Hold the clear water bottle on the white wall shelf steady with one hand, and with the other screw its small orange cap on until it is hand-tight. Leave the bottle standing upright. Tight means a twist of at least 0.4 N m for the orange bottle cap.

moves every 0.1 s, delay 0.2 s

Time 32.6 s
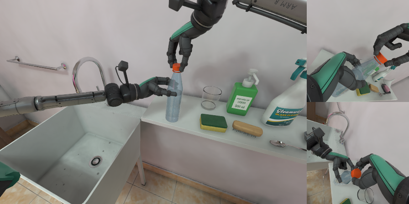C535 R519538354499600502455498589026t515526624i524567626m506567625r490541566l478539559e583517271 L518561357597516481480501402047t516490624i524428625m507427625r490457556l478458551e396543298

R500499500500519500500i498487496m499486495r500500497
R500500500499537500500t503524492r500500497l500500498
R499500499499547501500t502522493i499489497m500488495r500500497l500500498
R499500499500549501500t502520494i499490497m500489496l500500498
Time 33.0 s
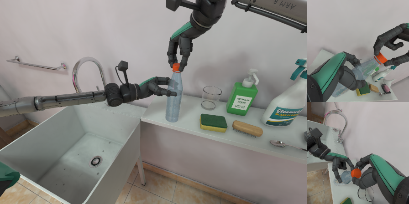C535 R519538354499600502464498593024t515527624i524566625m506566625r490541562l479540555e583515270 L518561357597516481480501402047t516489624i524428625m507427625r490457556l478458551e396543298

R499500500500549500500t502518495i499491498m500490497r500501497l500501498
R500500500499549500500t502516496i498492498l500501498
R500500500499549501500t502515496m500491497
R499501499499546501500t502514496i499493498r499501499l500501499
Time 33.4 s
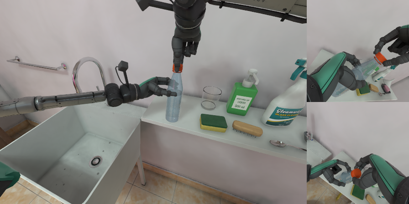C535 R520538354499600502531499595024t515527624i524566625m506567626r490541558l479540553e573507271 L518561357597516481480501402047t516489624i524428625m507427625r490457556l478458551e396543298

R499501498500529500500i499493498m500492497r499501499l500501499
R499500498500511499500
R501500499t501516496i498491498m500490497r500501499
Rt501517495i498490497m500490496
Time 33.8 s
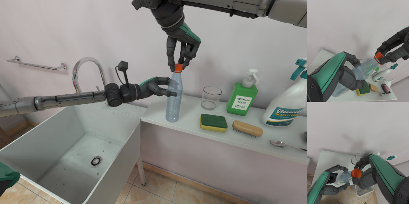C535 R520538354499600502579499562025t516527624i524566625m506567626r490542557l478542551e556505274 L518561357597516481480501402047t516490624i524428625m507427625r490457556l478458551e396543298

Rt500513497i499492498m500492497
Rt500504499i500497499m500497499
Rt500499500i500501500m500501500r500499500
Rt500499500i500502500m500501500
